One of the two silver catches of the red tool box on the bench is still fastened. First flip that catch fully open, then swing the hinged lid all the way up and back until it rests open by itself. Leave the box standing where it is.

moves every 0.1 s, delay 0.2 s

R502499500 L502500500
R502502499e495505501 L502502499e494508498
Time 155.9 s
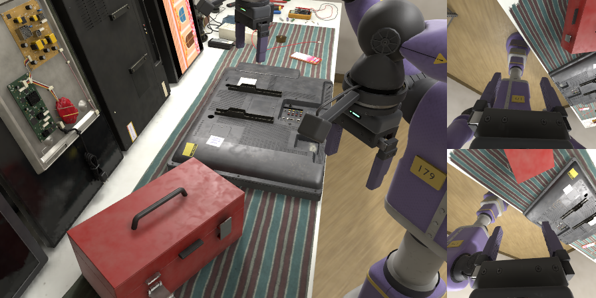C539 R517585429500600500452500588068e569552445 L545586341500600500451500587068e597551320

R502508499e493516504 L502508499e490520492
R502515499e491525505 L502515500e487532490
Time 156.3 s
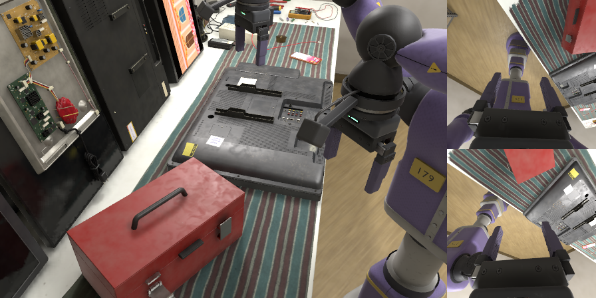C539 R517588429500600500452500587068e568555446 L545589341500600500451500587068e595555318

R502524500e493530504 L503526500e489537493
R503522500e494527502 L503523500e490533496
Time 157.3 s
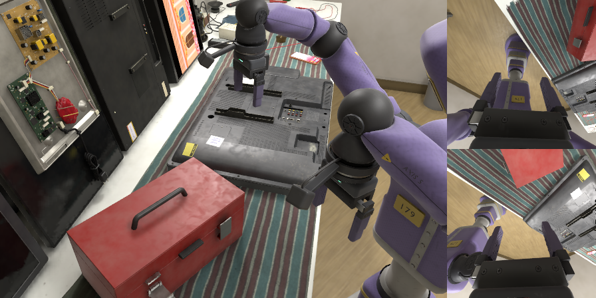C539 R517611429500600500452500588068e564585451 L545613341500600500451500587068e586589311

hold
hold
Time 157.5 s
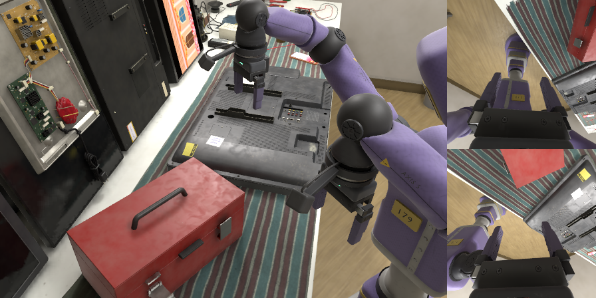C539 R517612429500600500452500588068e564589450 L545614341500600500451500587068e586592312

hold
hold
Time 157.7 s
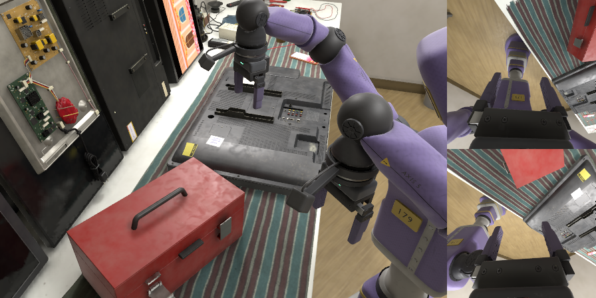C539 R517612429500600500452500588068e564589450 L545614341500600500451500587068e586592312

R501503501500501500500
R499512508501503500500
R497527517503505500500
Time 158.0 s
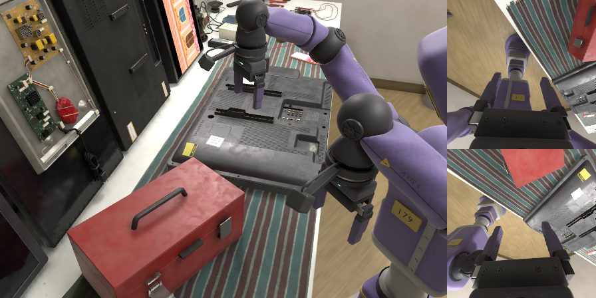C539 R517612429500600500452500588068e563589450 L545614341500600500451500587068e586592312

R495544522504507500500
R493560520505506500500
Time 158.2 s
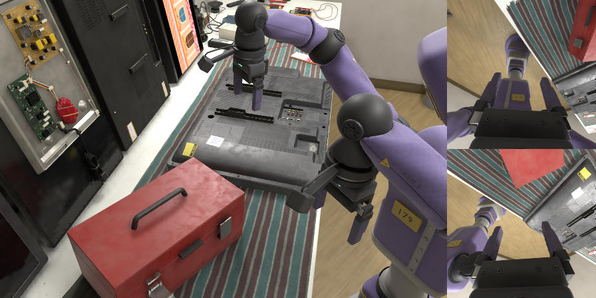C539 R516615430500600501453500588068e563590451 L545614341500600500451500587068e586592312

R493572509505502501500
R494578490505496503500
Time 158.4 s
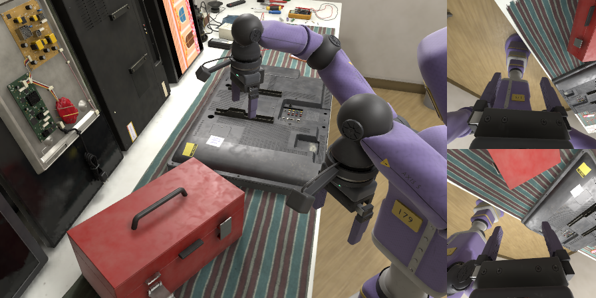C539 R515624435501600503458497591068e563597455 L545614341500600500451500587068e586592312

R496575469503490505500e483550500
R499565450500485508500e480553493
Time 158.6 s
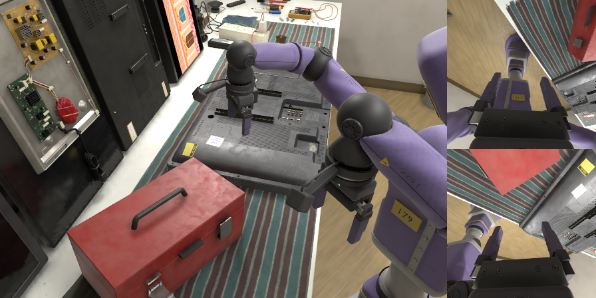C539 R512640438501600507460494591068e561607459 L545614341500600500451500587068e586592312

R501551437496482511500e480549485
R504534434494481512500e482538482
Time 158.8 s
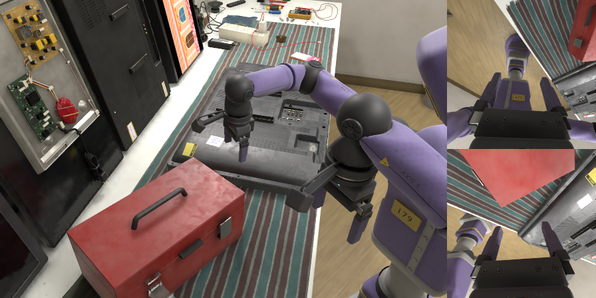C539 R511657432497599510454490588068e558617459 L545614341500600500451500587068e586592312

R506520442493483511500e485527482
R507510458494487508500e489517485
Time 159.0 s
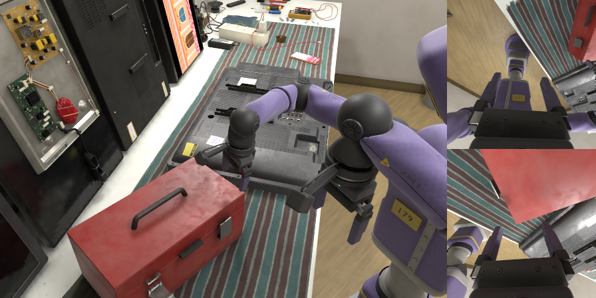C539 R510669419488599507443488582068e554628456 L545614341500600500451500587068e586592312

R506504478497493504500
R503500493
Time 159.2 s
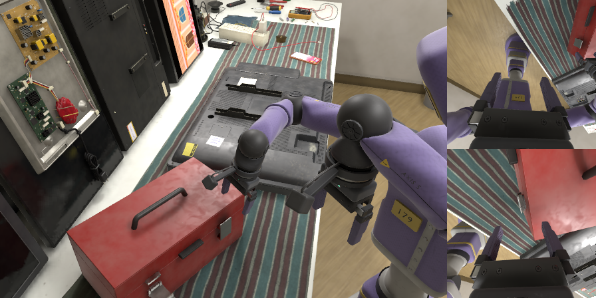C539 R511674405479598500434486574068e551633453 L545614341500600500451500587068e586592312

hold
hold
